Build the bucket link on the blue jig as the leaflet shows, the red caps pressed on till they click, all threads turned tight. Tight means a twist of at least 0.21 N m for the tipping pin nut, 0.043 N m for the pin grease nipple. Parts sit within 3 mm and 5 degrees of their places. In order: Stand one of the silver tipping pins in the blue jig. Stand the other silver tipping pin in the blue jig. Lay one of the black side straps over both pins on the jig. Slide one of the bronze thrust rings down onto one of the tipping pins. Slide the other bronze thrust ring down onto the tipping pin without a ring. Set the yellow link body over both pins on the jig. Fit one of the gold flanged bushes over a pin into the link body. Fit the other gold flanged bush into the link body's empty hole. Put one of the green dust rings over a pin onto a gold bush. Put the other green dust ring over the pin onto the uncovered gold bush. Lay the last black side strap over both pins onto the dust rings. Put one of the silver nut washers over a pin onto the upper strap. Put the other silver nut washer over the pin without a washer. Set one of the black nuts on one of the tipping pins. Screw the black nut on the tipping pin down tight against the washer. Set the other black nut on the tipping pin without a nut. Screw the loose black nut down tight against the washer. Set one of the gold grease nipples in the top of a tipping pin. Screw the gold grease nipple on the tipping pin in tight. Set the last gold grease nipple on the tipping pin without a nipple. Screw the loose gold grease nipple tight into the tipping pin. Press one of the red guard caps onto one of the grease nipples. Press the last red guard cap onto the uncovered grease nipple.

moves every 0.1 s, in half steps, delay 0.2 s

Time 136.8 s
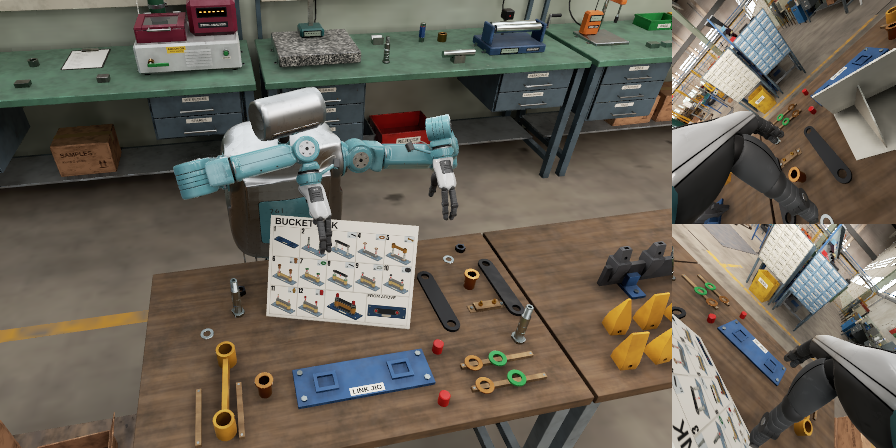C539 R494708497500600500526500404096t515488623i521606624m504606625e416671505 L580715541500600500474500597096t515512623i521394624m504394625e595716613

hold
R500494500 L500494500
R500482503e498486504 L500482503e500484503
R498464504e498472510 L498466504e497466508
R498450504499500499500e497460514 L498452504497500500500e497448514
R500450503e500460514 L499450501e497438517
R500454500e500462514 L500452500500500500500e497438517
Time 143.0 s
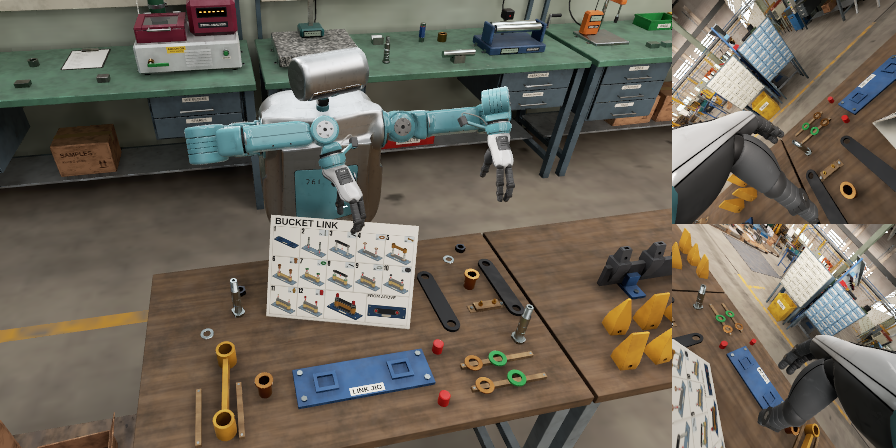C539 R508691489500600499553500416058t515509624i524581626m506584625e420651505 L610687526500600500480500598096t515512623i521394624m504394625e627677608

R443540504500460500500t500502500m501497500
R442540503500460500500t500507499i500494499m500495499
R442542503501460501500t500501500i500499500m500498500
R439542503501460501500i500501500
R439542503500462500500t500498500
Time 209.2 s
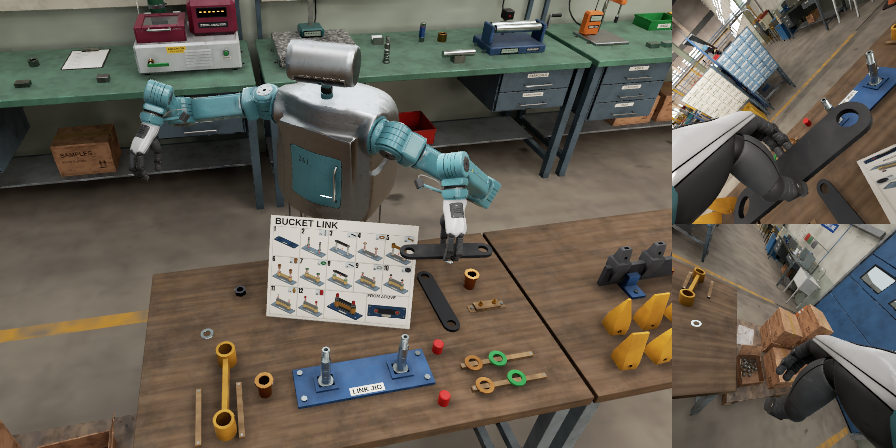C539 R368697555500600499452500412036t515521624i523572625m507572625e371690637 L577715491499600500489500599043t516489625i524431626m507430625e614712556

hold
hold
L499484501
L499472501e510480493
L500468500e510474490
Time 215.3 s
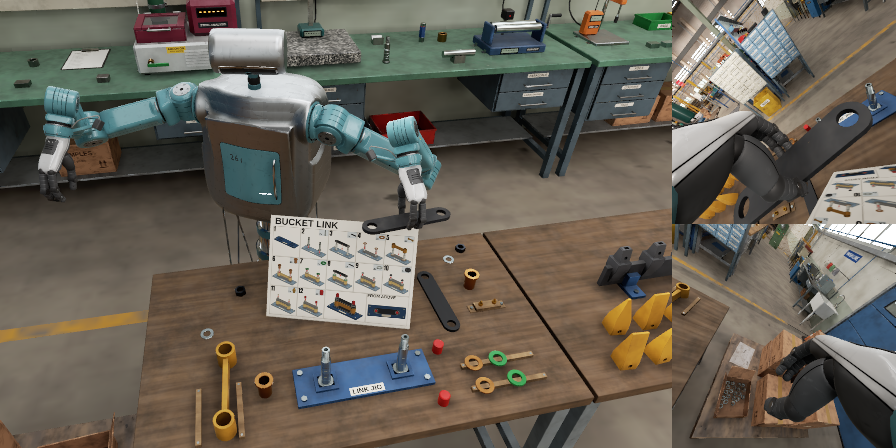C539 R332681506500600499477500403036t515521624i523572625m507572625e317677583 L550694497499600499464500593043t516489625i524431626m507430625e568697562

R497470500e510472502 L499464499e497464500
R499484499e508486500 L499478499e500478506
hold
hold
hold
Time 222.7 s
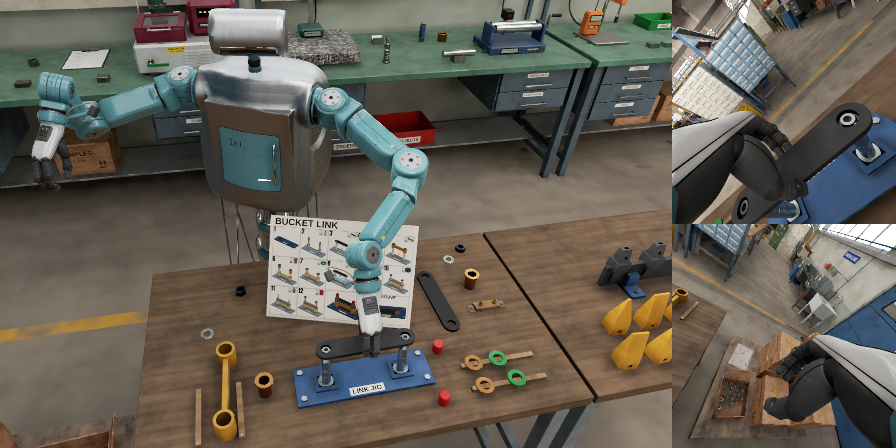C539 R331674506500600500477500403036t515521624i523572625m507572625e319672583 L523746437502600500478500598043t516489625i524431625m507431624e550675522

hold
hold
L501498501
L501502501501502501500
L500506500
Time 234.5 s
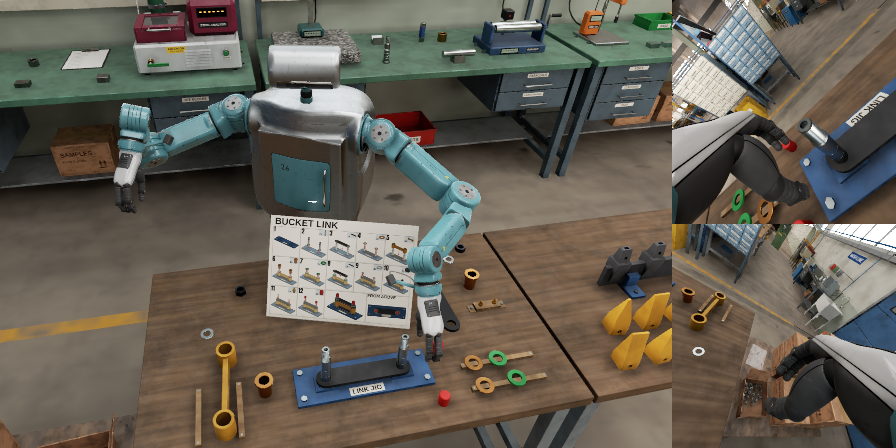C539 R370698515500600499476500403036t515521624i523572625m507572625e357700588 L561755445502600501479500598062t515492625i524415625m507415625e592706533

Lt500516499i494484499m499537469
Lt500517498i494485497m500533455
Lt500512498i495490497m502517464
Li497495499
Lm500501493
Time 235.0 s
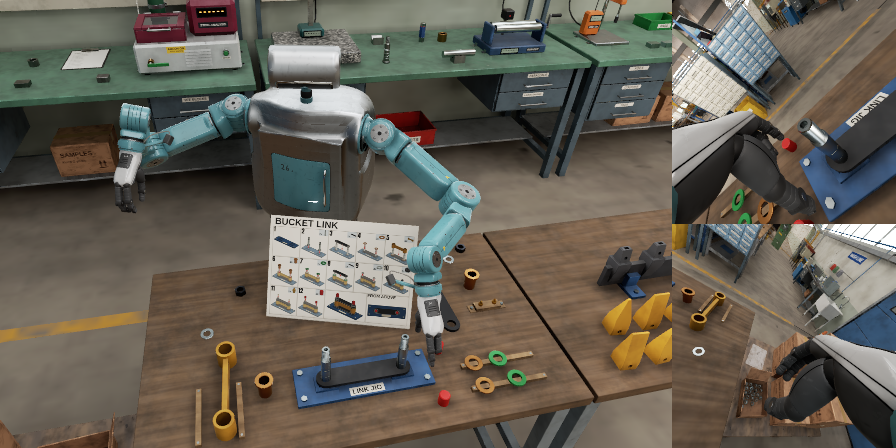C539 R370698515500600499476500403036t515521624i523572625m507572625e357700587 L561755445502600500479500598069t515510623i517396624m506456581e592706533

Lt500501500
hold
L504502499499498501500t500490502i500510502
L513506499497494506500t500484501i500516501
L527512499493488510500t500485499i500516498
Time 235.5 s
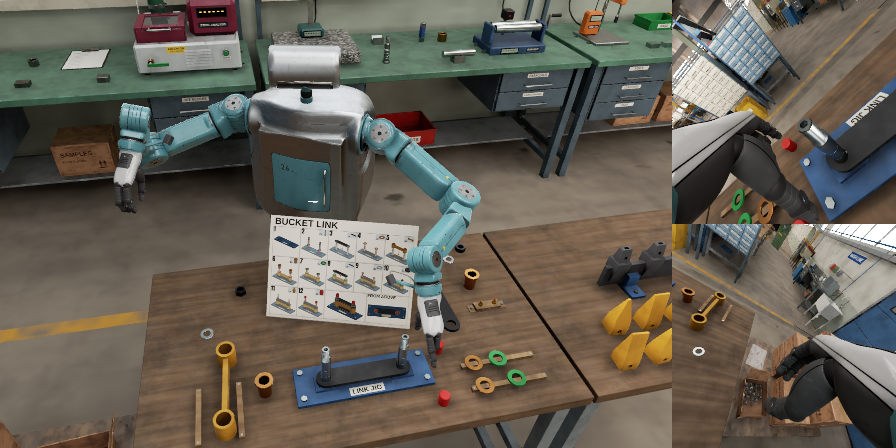C539 R370698515500600499476500403036t515521624i523572625m507572625e357700587 L561755445502600500479500598069t515510623i516396624m506457574e592706533

L542518498490482515500t500489494i500512491
L554522496485478519500t500491489
L560526496485474522500t500496494i500504492
L560528496485474522500t500497494i500503494
L560526496484474524500t500498499i500502500
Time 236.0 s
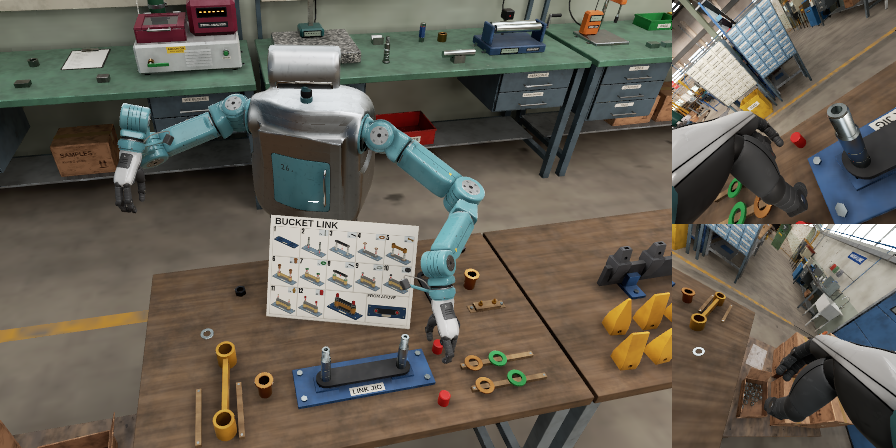C539 R370698515500600499476500403036t515521624i523572625m507572625e357700587 L572760444489599490462505592038t516490616i516416616m506457574e597706539

L561526497483474522500t500489497i500509500m500500498
L561526497484472521500t500498497i500500499m501500500
L558528497485472522500t500494499i500506497m500500499
L560528496485474522500t501489499i502511496m500500497
L560528496484474521500t500504499i500497498m500500501
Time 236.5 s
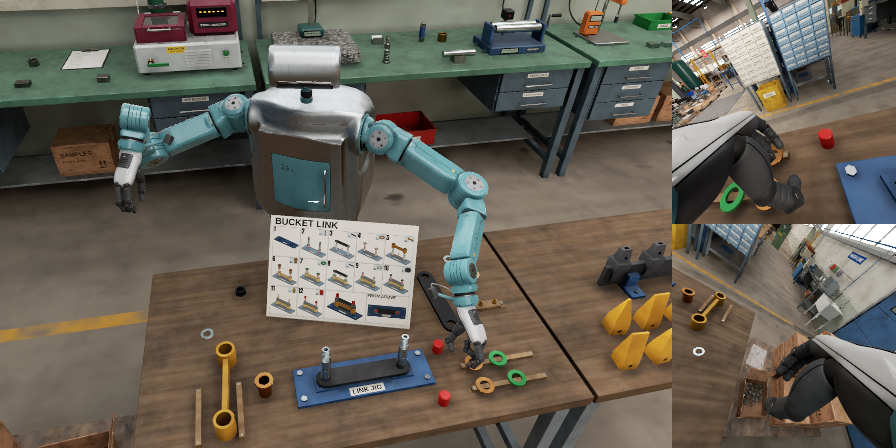C539 R370698515500600499476500403036t515521624i523572625m507572625e357700588 L587767442473592472440506579030t515484612i516422613m506457574e600706545

L558528497484474521500t500507498
L555528497484474521500t499509498
L551524495485476519500
L541522497488480517500
L528516498491486511500i499500501
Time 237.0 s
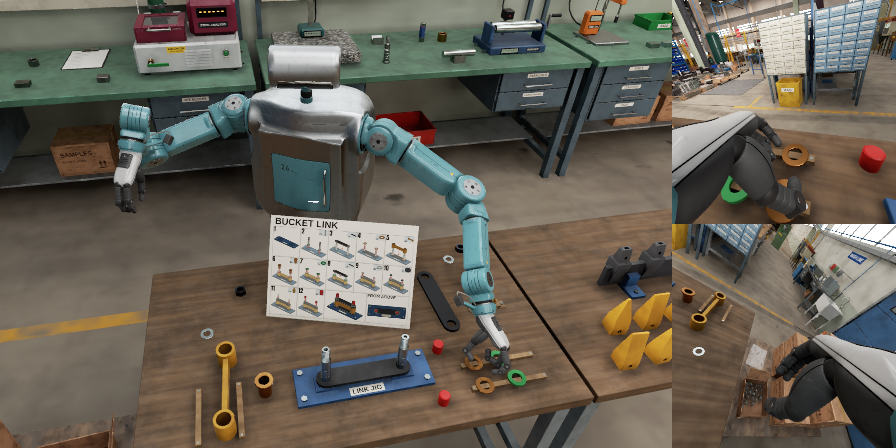C539 R370698515500600499476500403036t515521624i523572625m507572625e357700588 L602773440464581453422502563034t515487611i516419611m506457574e599712547

L518510499496492507500
hold
L503500500500498500500
hold
hold
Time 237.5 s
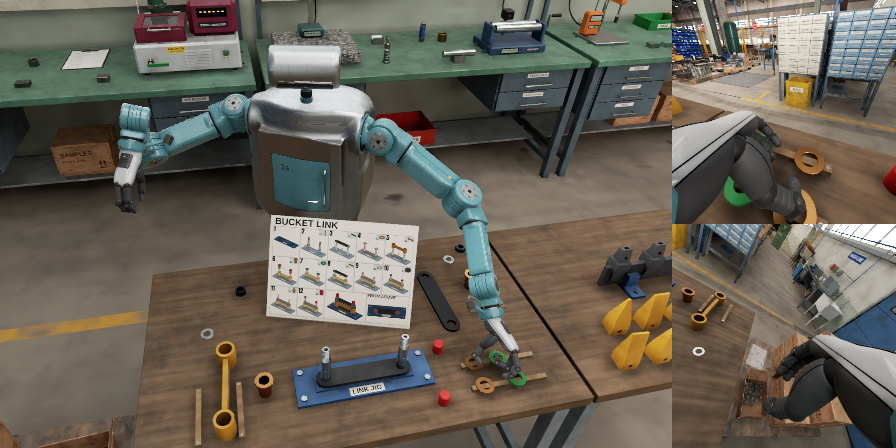C539 R370698515500600499476500403036t515521624i523572625m507572625e357700587 L606776440463577448418500557034t515487610i515419612m506457574e598714547

hold
L495498489
L486498477
L477496464
L474498458
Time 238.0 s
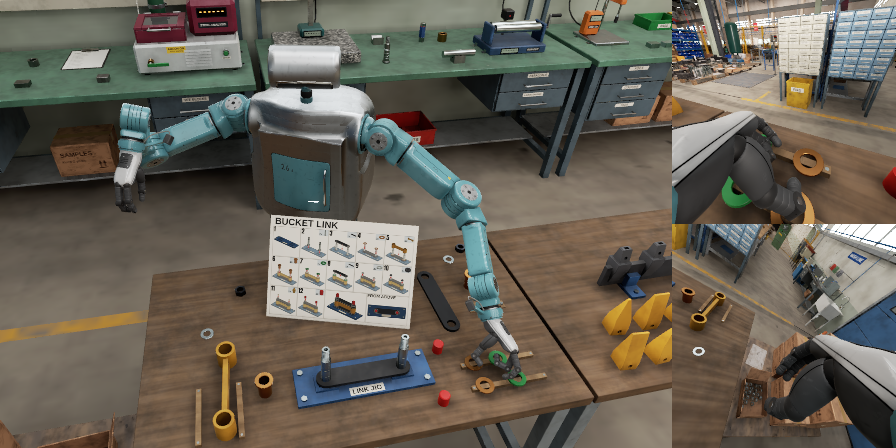C539 R370698515500600499476500403036t515521624i523572625m507572625e357700587 L605775438463577447418500557034t515487610i515419612m506457574e596715545

L480510467
L488524481499500499500
L495526491
L497520497
L500512500
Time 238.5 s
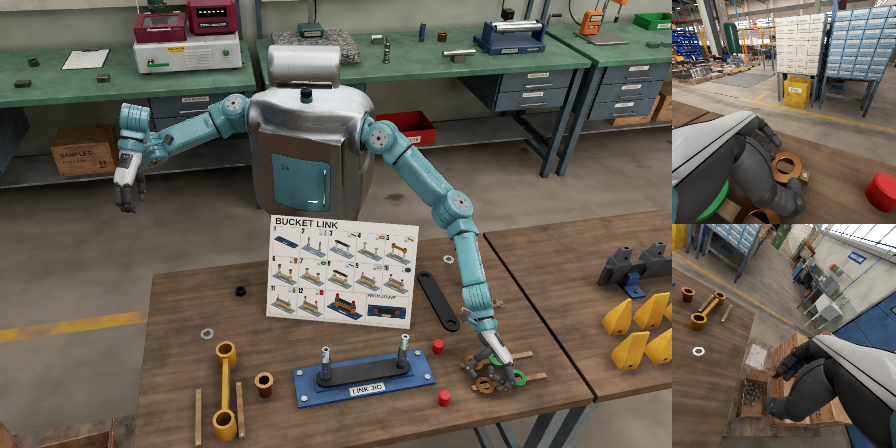C539 R370698515500600500476500403036t515521624i523572625m507572625e357700587 L600779431464577447418500557034t515487610i515419612m506457574e589719539

hold
hold
Lt501497497i501502496
Lt501495496i501505496
hold
Lt501496498i501504499
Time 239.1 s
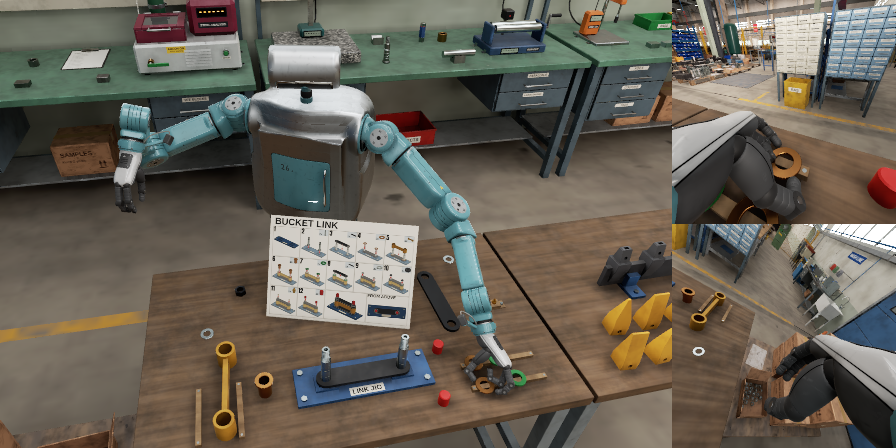C539 R370698515500600499476500403036t515521624i523572625m507572625e357700587 L600780431464577447418501557031t516485608i516422609m506457574e588720538

Lt501495499i501505499
Li501505500
Lt499500500i500501500
Lt500497500i500503499m500500498
Lt500496499i500504498m500500497
L500500500m500500497
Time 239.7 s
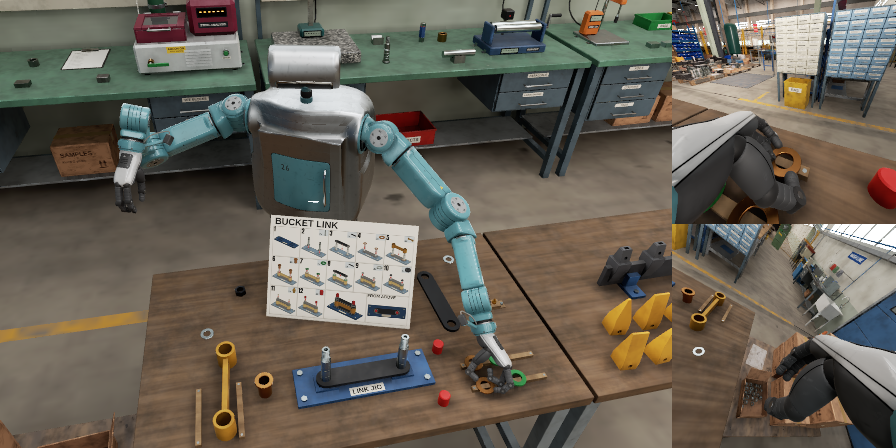C539 R370698515500600499476500403036t515521624i523572625m507572625e357700587 L600780431464577447418501557026t516482607i517426608m506457574e588720538

Lt500495499m500500497
Lm500500497
Lm500500497
hold
L500496500m500500497
L500488500
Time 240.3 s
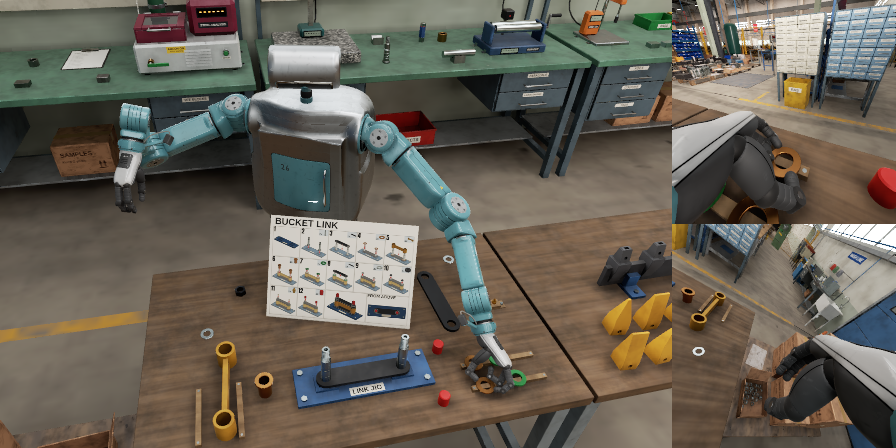C539 R370698515500600499476500403036t515521624i523572625m507572625e357700587 L600780431464577447418500557025t516481607i516425608m507456569e588720538

L497474500499502501500e520482506
L493460501499504501500m500500497
L482452504500514500500
L464452509500526500500
L449454513500534500500
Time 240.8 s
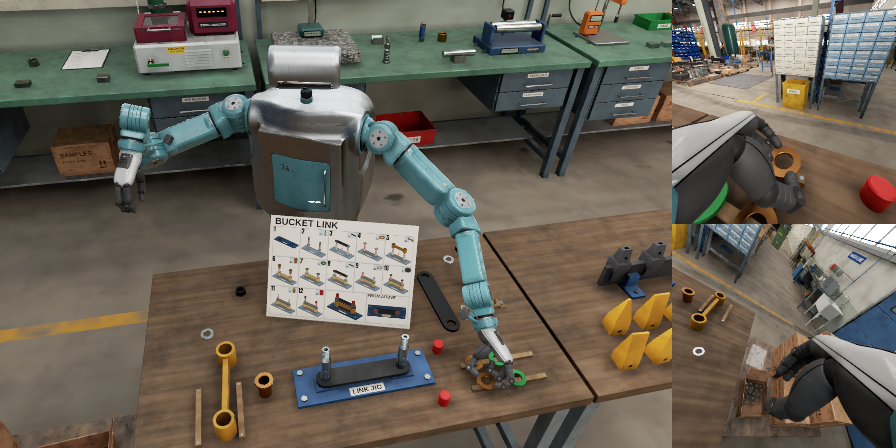C539 R370698515500600500476500403036t515521624i523572625m507572625e357700587 L598772431461576448420501561025t516481607i516425608m507456564e593715540

L443456516500536500500
L440456516500538500500
L442454514501538501500
L442454514501538501500
L440454516500538500500
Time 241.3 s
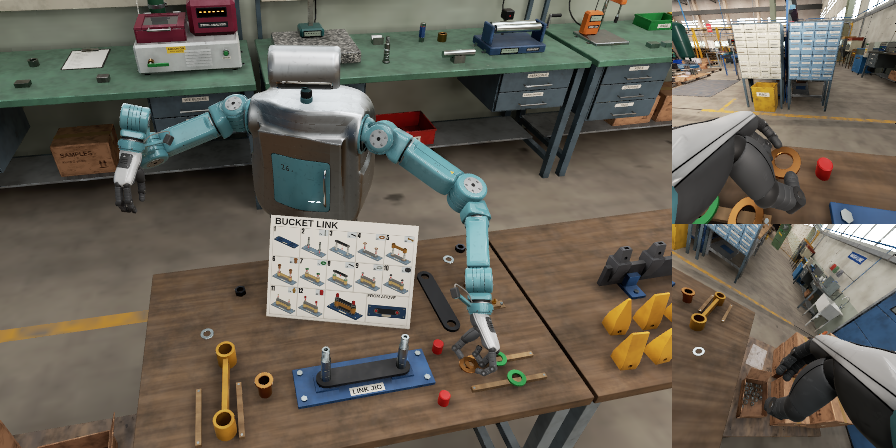C539 R370698515500600499476500403036t515521624i523572625m507572625e357700587 L584761435447577463443501582025t516481607i516425608m507456564e600704543

L439456514500540500500
L440454513500540500500
L440456513500538500500
L442456511500536500500
L445460512500534500500
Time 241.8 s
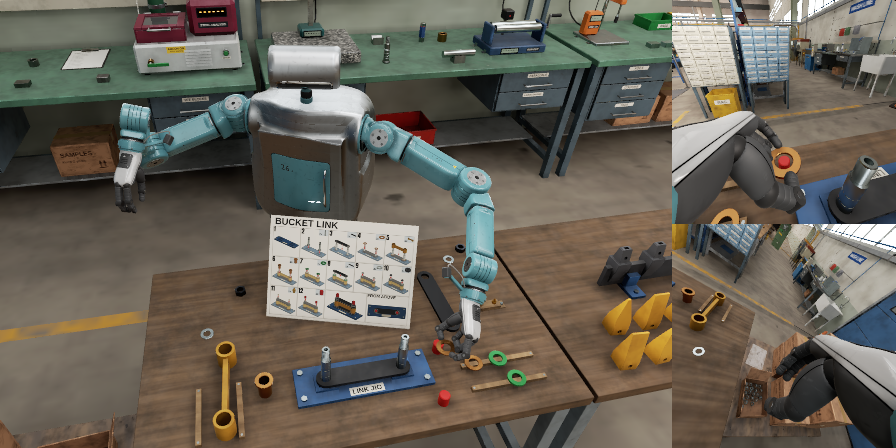C539 R370698515500600500476500403036t515521624i523572625m507572625e357700587 L568749440438577483474501597025t516481607i516425608m507456564e601701543

L455464510500530500500
L466472508500524500500
L474482505501516501500
L486490503501510501500
hold
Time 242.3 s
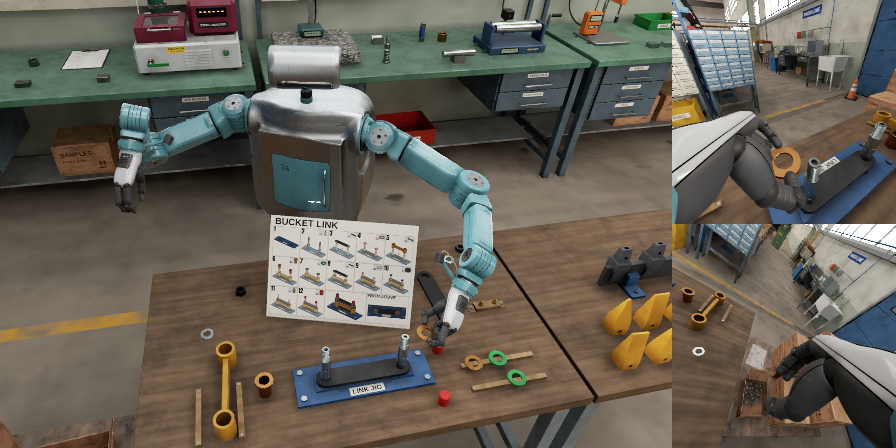C539 R370698515500600499476500403036t515521624i523572625m507572625e357700587 L557741443436577498498501600025t516481607i516425608m507456564e599702540

hold
L500500500
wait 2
L487504501
L473508501499500499500
L459512501
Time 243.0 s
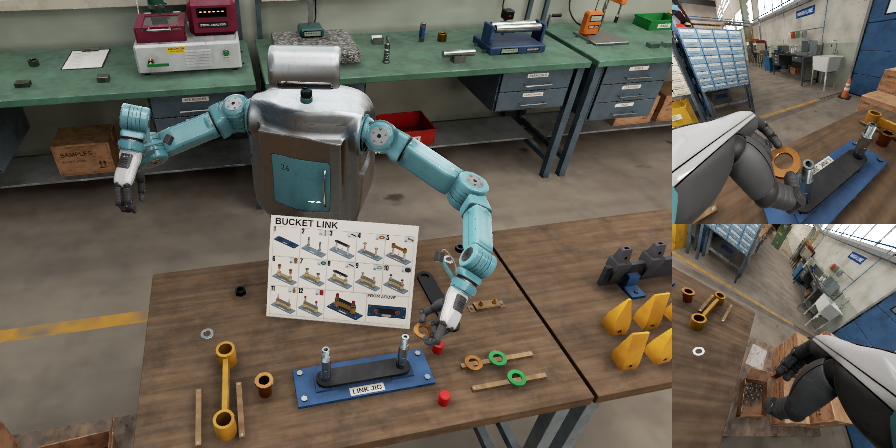C539 R370698515500600499476500403036t515521624i523572625m507572625e357700587 L555741443436577500500500600025t516481607i516425608m507456564e598702539

L455514499
L463522499
L479530501499500499500
L492536500
L499538499
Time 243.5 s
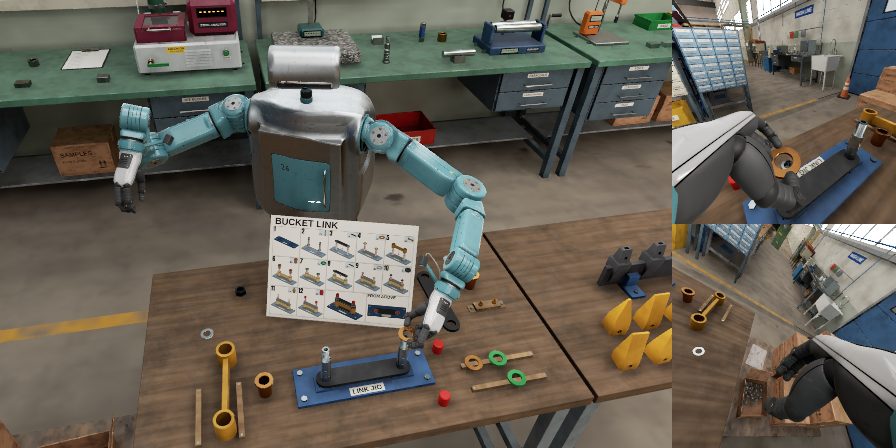C539 R370698515500600500476500403036t515521624i523572625m507572625e357700587 L546746444437577499500501600025t516481607i516425608m507456564e596705538

L500534500
L500524500
L501512501
L500504500
hold
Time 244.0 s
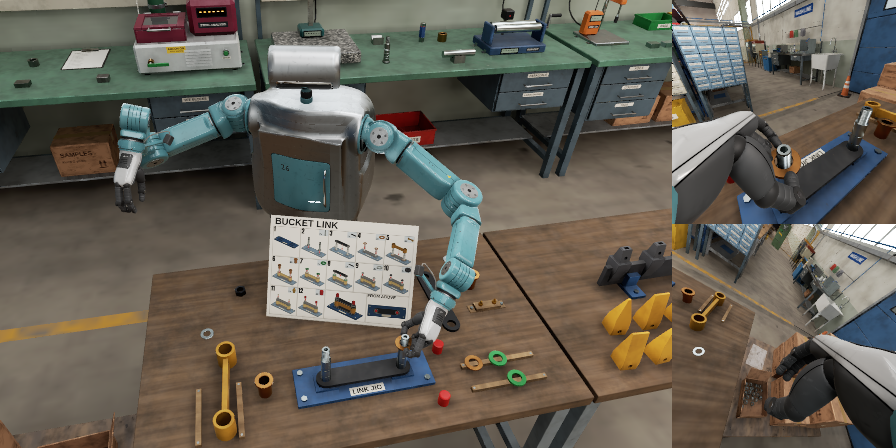C539 R370698515500600499476500403036t515521624i523572625m507572625e357700587 L546753444437578499500501600025t516481607i516425608m507456564e595709538

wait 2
L500502503
L498506504501500501500
L497508503
L497506497
L500504494
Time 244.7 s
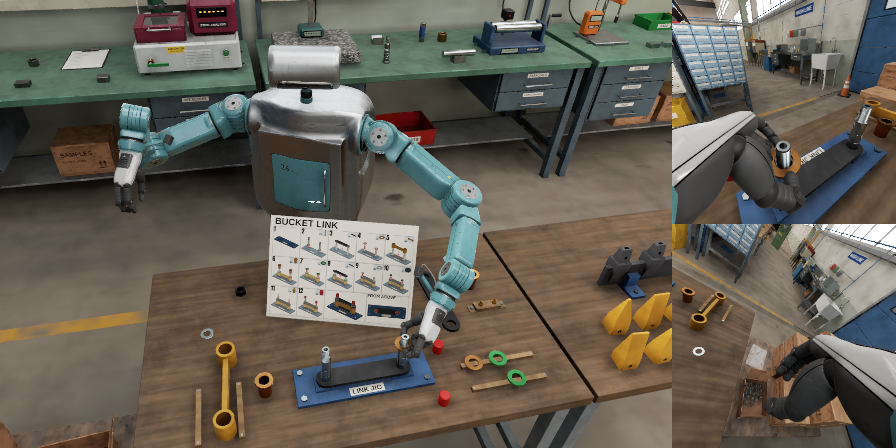C539 R370698515500600499476500403036t515521624i523572625m507572625e357700587 L546754444436577499500501600025t516481607i516425608m507456564e594709538

L503500494
hold
L506500500
L506502503
L504502504
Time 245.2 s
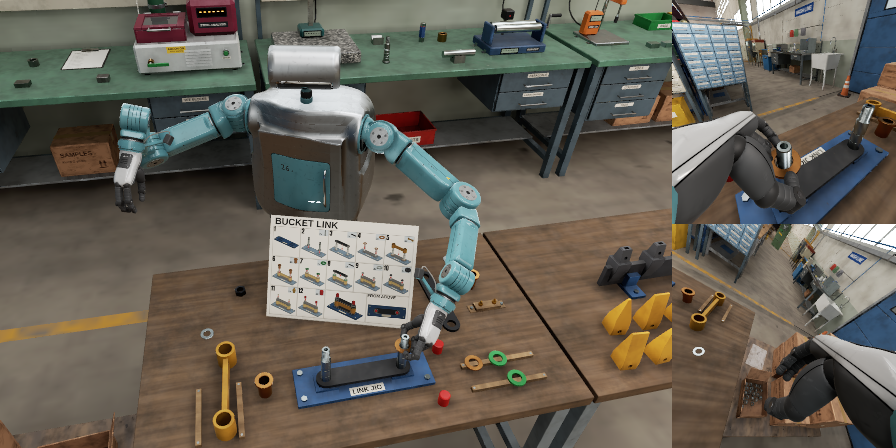C539 R370698515500600499476500403036t515521624i523572625m507572625e357700587 L546755443436577500500501600025t516481607i516425608m507456564e594710537

L500500506
L498500504
L497500503
L496502501
L496502498
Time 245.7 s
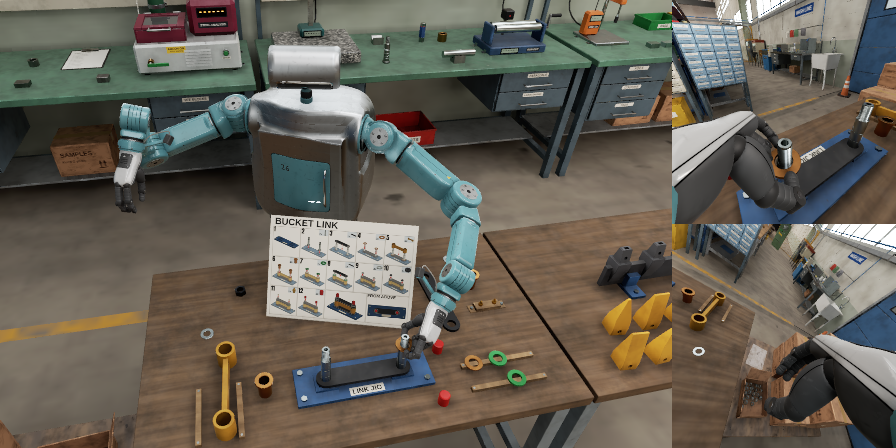C539 R370698515500600499476500403036t515521624i523572625m507572625e357700587 L546755444436577499500501600025t516481607i516425608m507456564e594710538

L496502496
L497502494
L502500496
L504498496
L506500497
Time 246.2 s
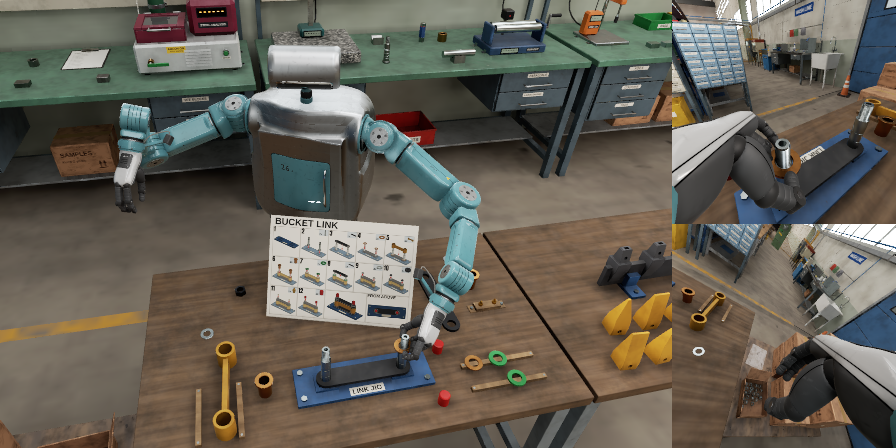C539 R370698515500600499476500403036t515521624i523572625m507572625e357700587 L546756443437577500500501600025t516481607i516426607m507456564e594710538

L506502500
L506502503
L503500506
hold
L496500504
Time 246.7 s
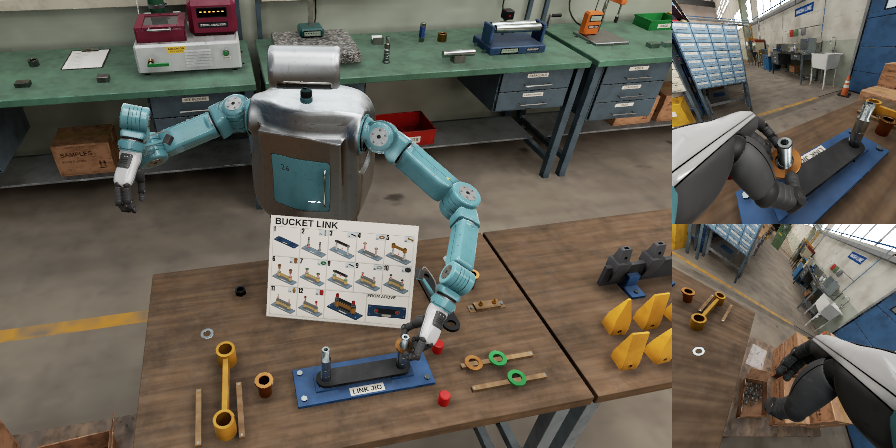C539 R370698515500600499476500403036t515521624i523572625m507572625e357700587 L547756444436577499500501600025t517481607i516425607m507456564e594710538

L494502503
L494502500
L494504497
L497504497
L499504499
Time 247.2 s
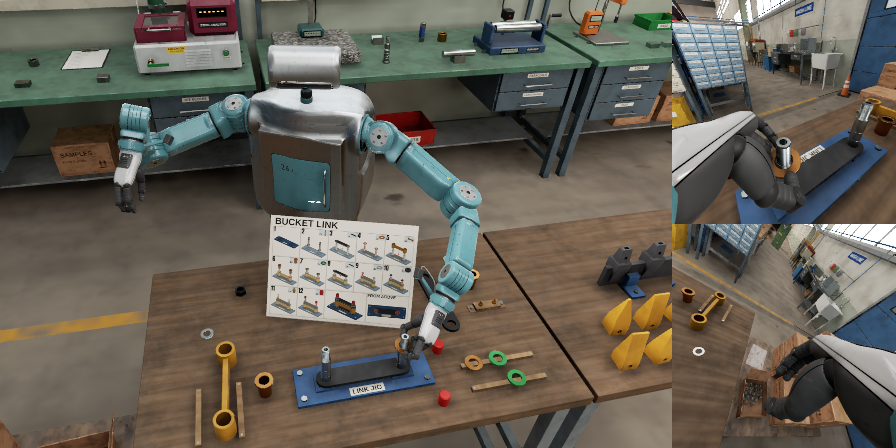C539 R370698515500600499476500403036t515521624i523572625m507572625e357700587 L546756444437577500500501600025t516481607i516425607m507456564e594710538

L501506499
L501506499
hold
hold
L501516499
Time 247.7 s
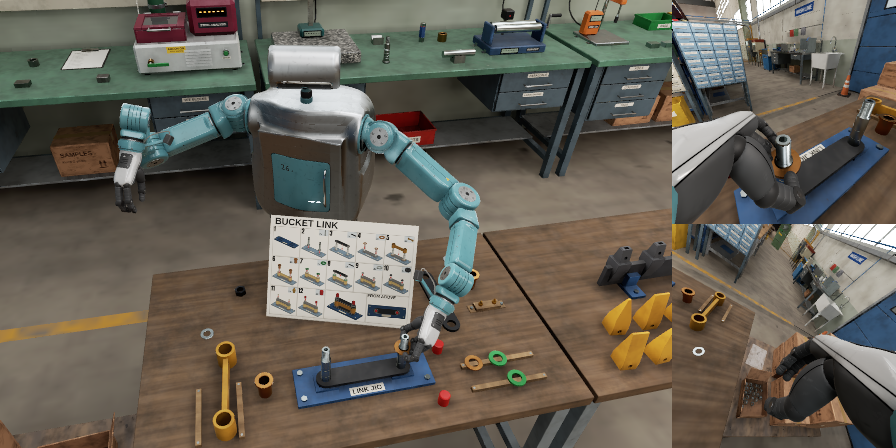C539 R370698515500600499476500403036t515521624i523572625m507572625e357700587 L546757444436577500500501600025t516481607i516425607m507456564e593711538

L501534499e493508498
L501550499e487518495
L501554499e482526498
L500556500
L500550500
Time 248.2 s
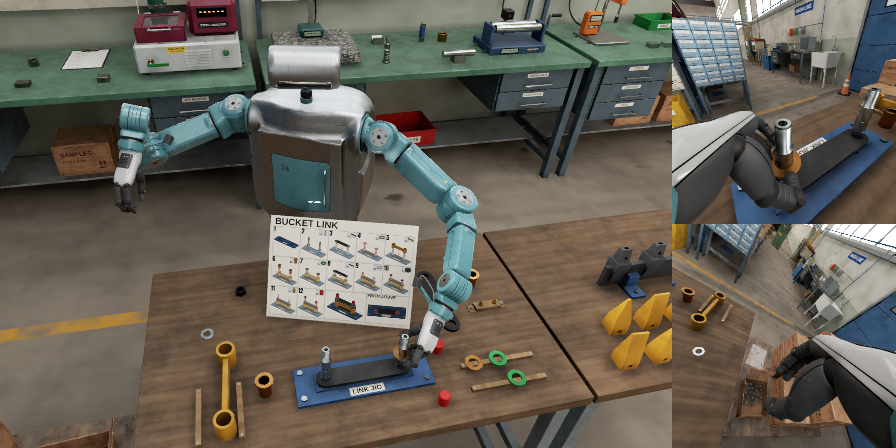C539 R370698515500600500476500403036t515521624i523572625m507572625e357700587 L546766444436577500500501600025t517481607i516426607m507456564e591715537

L500536500
L500522500
L500510500
hold
hold
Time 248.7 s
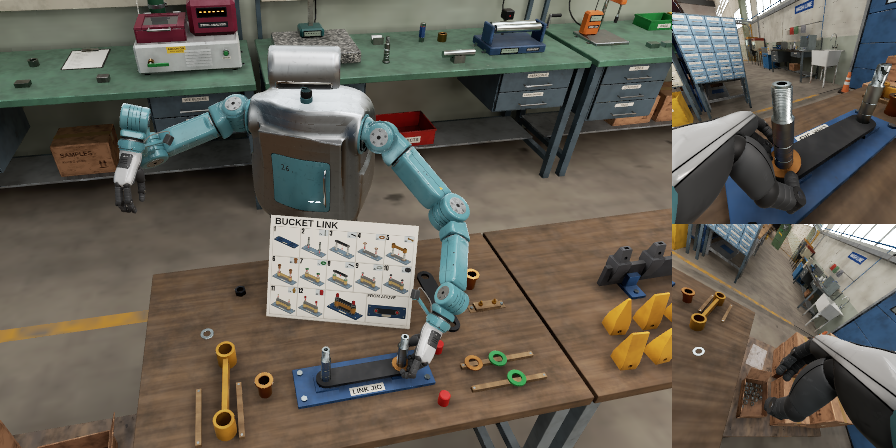C539 R370698515500600499476500403036t515521624i523572625m507572625e357700587 L546775444436577499500501600025t516481607i516425607m507456564e587720537

Lt500496499i501503500m500499500
Lt500499500i500501500
Lt500501500i500499500m500501500
Lt500502500m500501500
Li500497500
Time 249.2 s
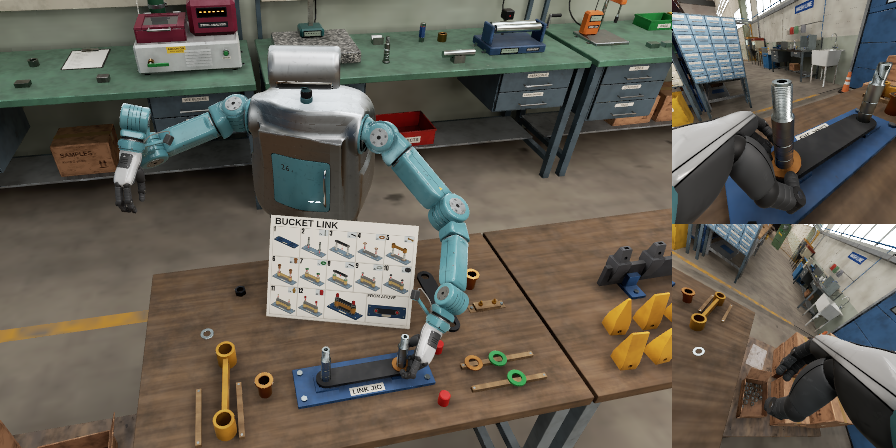C539 R370698515500600499476500403036t515521624i523572625m507572625e357700587 L546775444436577499500501600026t516482607i516425608m507456564e587720537

Lt499504502i499495502m500500504
Li499496502m500500506
Lm500499507
L503500500m500500506
L508492500m500500504
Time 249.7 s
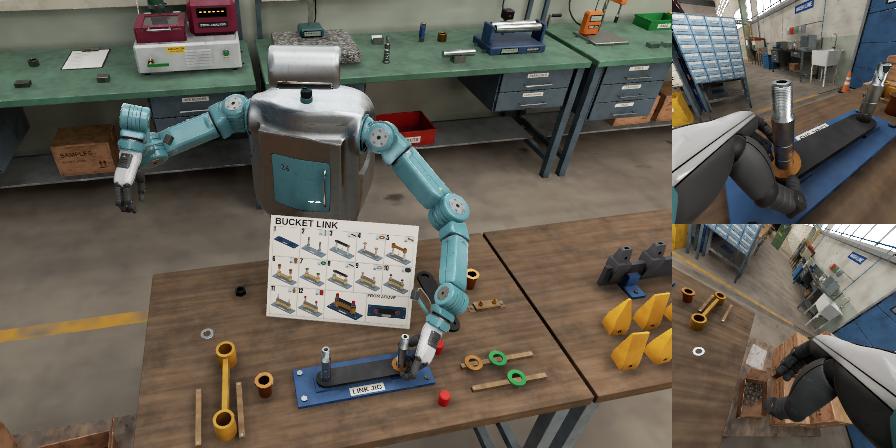C539 R370698515500600499476500403036t515521624i523572625m507572625e357700587 L546775444436577499500501600032t516486609i515420610m507457569e587720537

L517482500m500500503
L528464501
L540448501
L547432502
L545422501
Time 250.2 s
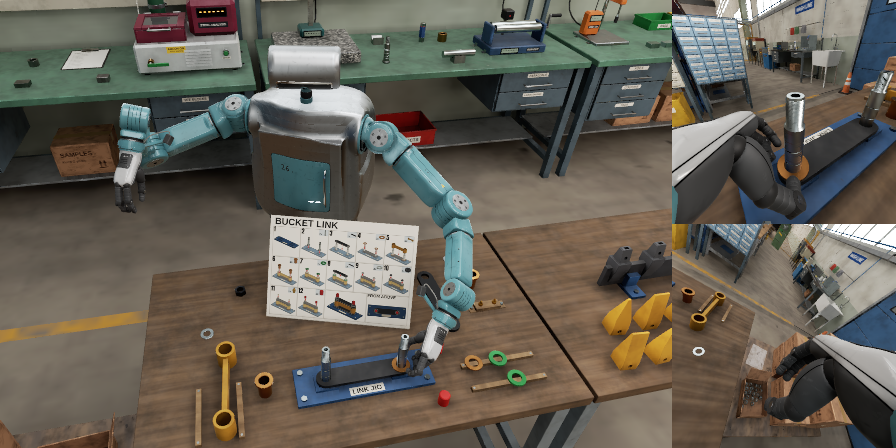C539 R370698515500600499476500403036t515521624i523572625m507572625e357700587 L552768444437577499500501600033t515486609i515420610m507456574e591716538

L530410502501500499500
L511400503500502497500
L483402511499506490500
L461412520498512480500
L444430528496516473500
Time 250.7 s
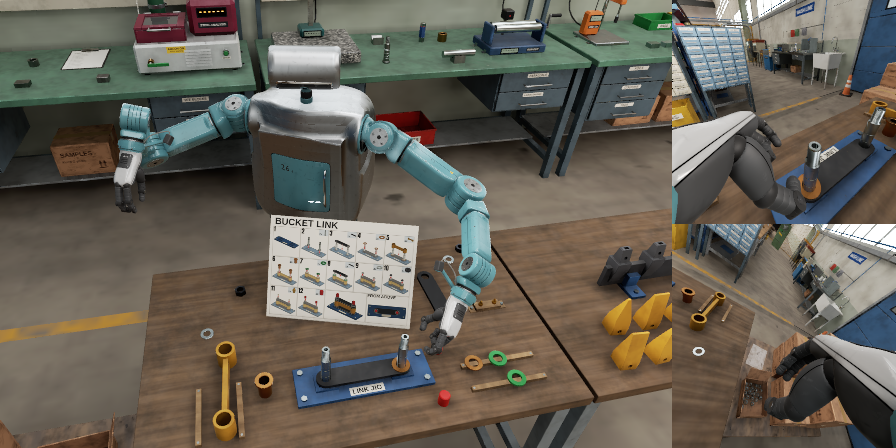C539 R370698515500600499476500403036t515521624i523572625m507572625e357700587 L557744445439579500502501600033t515486609i515420610m507456574e599703540

L436444534494518470500
L431452535494518467500
L433452537494518467500
L433452534495518469500
L434454535495518469500
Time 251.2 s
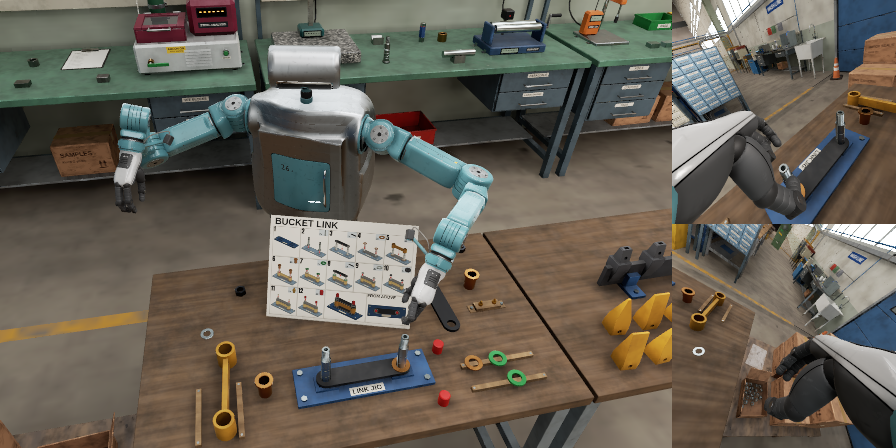C539 R370698515500600500476500403036t515521624i523572625m507572625e357700587 L542729454464593503518504598033t515486609i515420610m507456574e600696539

L434454535495518469500
L436456534495518469500
L443462530496516473500e461496454
L454468524498514477500
L469478516498510483500
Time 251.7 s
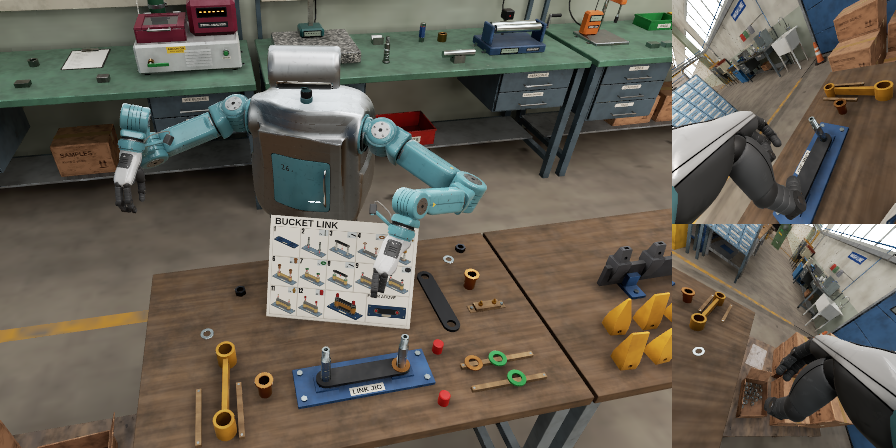C539 R370698515500600500476500403036t515521624i523572625m507572625e357700587 L526718463491600501533502594033t515486609i515420610m507456574e592696529

L479486512499506490500
L489492505
hold
L500500500
hold
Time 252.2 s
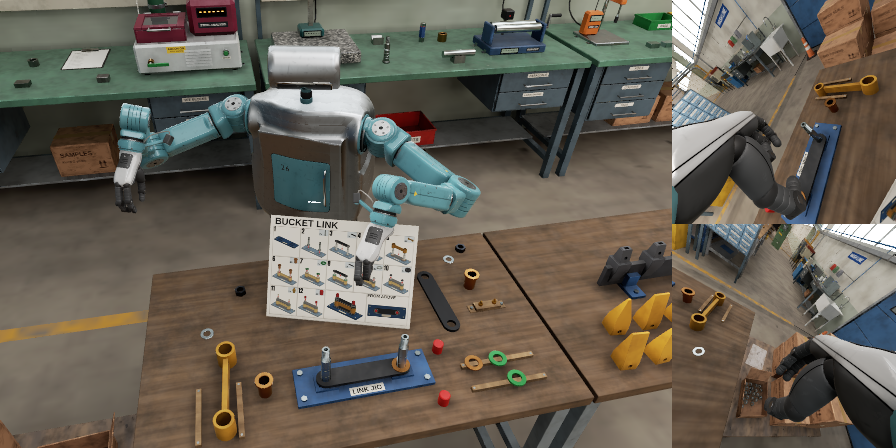C539 R370698515500600499476500403036t515521624i523572625m507572625e357700587 L522714465499600500538500593033t515486609i515420610m507456574e587696524

hold
B499502503
B495510512
B489521524
L508502500500500500500 B484532536
B479540547
